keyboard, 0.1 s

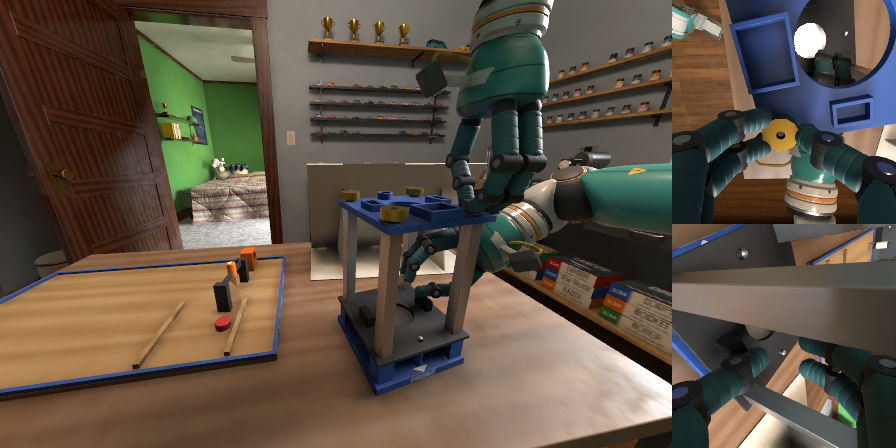R 127 187 307, -81 58 4, -58 -81 3, 22, tips 0 -20 146, 12 19 146, -12 19 146. L 161 48 256, 0 100 0, -8 0 100, 16, tips 0 16 144, 12 -17 146, -12 -16 146. Base. Head 19 17. Camera 285, 0 30 96, 100 0 0

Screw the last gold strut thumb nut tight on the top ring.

R> z3 L> e13 x15 thumb 0 -1 -1
